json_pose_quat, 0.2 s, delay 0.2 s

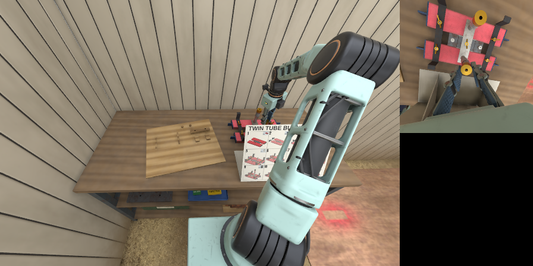R 580 -260 168, 8 -13 -99, 47 -87 15, 28. Base. Head -2 48. Camera -1 133 727, 66 -2 -75, -3 -100 0
{"arm": {"position": [0.580, -0.260, 0.168], "rotation": [0.075, 0.966, 0.247, 0.021], "gripper": 0.028}, "base": [0.000, 0.000, 0.000], "head": [-0.033, 0.845]}

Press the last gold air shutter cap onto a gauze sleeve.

{"arm": {"position": [0.582, -0.264, 0.164], "rotation": [0.067, 0.967, 0.247, 0.019], "gripper": 0.000}}
